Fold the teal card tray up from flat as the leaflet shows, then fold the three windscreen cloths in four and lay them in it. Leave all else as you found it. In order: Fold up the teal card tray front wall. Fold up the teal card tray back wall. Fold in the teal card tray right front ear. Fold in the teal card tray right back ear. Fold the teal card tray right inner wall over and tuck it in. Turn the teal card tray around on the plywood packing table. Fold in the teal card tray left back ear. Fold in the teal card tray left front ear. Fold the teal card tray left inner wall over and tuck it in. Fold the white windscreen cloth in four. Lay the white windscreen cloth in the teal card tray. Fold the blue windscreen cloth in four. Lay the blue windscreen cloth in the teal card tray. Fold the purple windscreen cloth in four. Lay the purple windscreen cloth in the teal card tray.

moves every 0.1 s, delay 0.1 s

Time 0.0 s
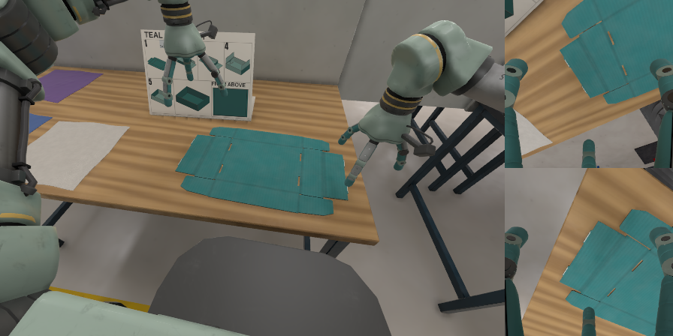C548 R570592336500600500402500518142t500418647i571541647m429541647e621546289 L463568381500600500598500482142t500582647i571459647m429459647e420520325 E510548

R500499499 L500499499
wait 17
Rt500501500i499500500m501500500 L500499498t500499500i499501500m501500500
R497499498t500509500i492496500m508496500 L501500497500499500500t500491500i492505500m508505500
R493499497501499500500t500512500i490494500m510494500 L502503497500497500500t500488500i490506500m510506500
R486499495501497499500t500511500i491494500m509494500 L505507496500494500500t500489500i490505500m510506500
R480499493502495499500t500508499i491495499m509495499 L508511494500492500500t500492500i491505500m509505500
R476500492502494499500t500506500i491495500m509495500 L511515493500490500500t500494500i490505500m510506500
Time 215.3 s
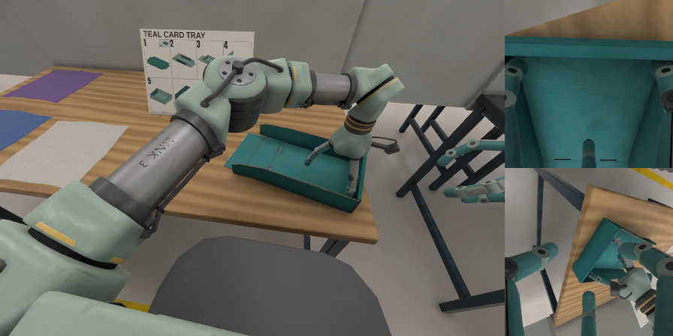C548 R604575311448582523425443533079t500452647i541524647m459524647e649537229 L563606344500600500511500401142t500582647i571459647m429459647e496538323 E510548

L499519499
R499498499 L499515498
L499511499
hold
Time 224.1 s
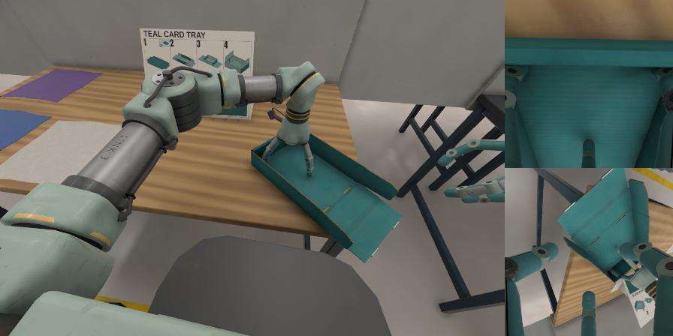C548 R604575311448582523425443533079t500452647i541524647m459524647e649537229 L532609362500600500535500594142t500582646i571459647m429459647e467545334 E510548

L498508499
L499507499
L499506499
L500505499500499500500i500501500
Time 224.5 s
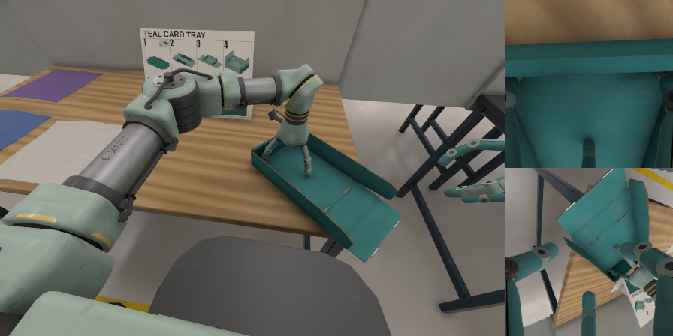C548 R604575311448582524425443533079t500452647i541524647m459524647e649537229 L532611362500600500537500593142t500582646i571458646m429459646e467546334 E510548

L502505500500498500500
L505505501500496500500
L509505502500495500500t500500501
L512505503500493500500i498502501m499503500
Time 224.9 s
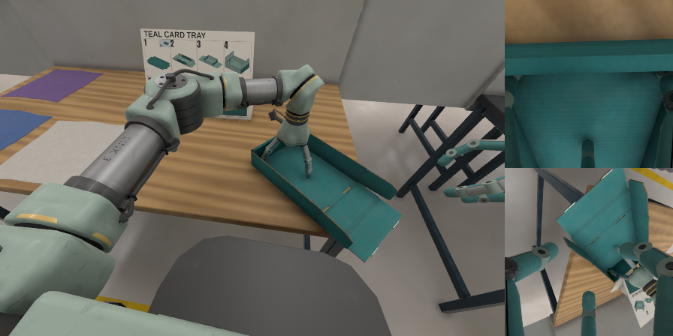C548 R604575311448582524425443533079t500452647i541524647m459524647e649537229 L533611363500600500535500594142t500582646i573458646m430457646e468547334 E510548

L513505503500492500500i497502502
L513505502500491500500
L511505501499491500500i496502502m498504501
L511505500499490500500i494501503
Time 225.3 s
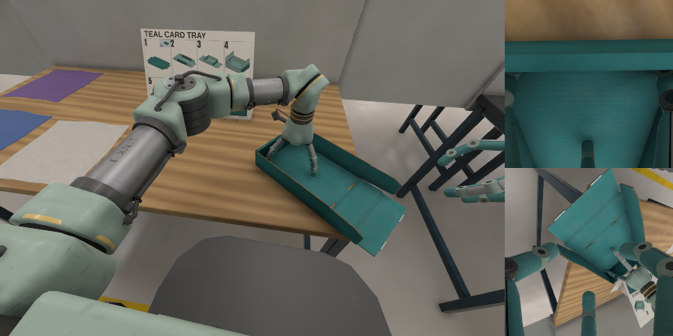C548 R605575311448582523425443533079t500452647i541524647m459524647e649537230 L537611364501600501528499596142t500582647i574459645m429457646e473547334 E510548

L510505499499489500500m499504501
L508505498499488500500t500500499i493501502m499504500
Re500500501 L506505497500487500500i492501502e510510497
L502505496500487500500m500504500
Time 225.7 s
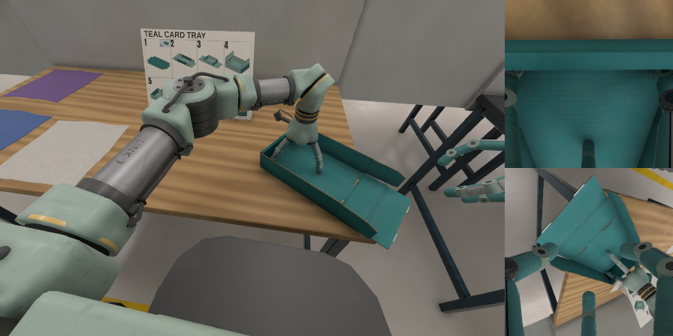C548 R605575311448582523425443533079t500452647i541524647m459524647e649537230 L540611364501600500519500598142t500582647i574460646m428459646e476547333 E510548

L499505494500487500500i492500503
L496505491500487500500i491500503
L494504490500487500500i491499503m501504501
L492505488500488499500t500498501
